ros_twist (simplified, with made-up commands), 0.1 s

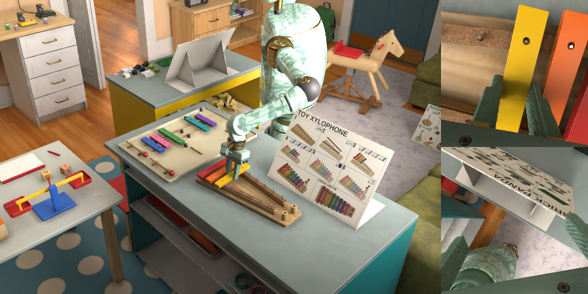R 327 -363 382, 41 -2 -91, -2 -100 1, 110. L 264 682 55, 9 12 -99, 75 -66 -1, 27. Base. Camera 196 2119 1127, 6 -83 -55, -100 -8 0

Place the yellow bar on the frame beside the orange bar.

right_twist: {linear: {x: 0.000, y: 0.000, z: 0.000}, angular: {x: 0.00, y: 0.00, z: 0.00}}
right_gripper: {position: 0.110}
left_twist: {linear: {x: -0.009, y: -0.009, z: 0.000}, angular: {x: 0.00, y: 0.00, z: 0.00}}
left_gripper: {position: 0.042}
cmd_vel: {linear: {x: 0.000, y: 0.000}, angular: {z: 0.00}}
